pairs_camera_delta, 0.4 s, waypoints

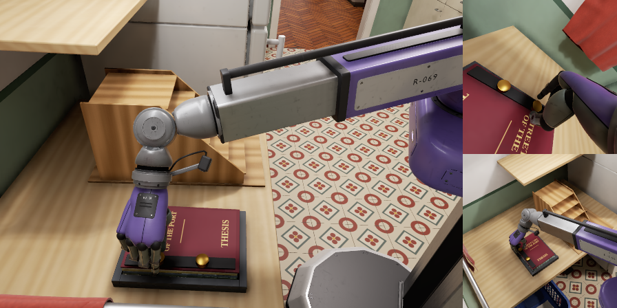R -131 185 591, -5 79 62, -9 61 -79, 14, tips 15 25 122, 15 70 123, 6 37 87, -9 32 79, -18 32 70. Base. Camera 576, 4 -79 -62

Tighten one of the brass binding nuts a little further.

position x=-1 y=+1 z=+1 rotation rx=+0.8 ry=-13.9 rz=-10.7 grip=-1 thumb thumb_x=+0 thumb_y=+0 thumb_z=+0 index index_x=+0 index_y=+0 index_z=+0 middle middle_x=+0 middle_y=+0 middle_z=+0 ring ring_x=+0 ring_y=+0 ring_z=-1 little little_x=+0 little_y=+0 little_z=+1 | base forward=+0 left=+0 turn_left=+0.0
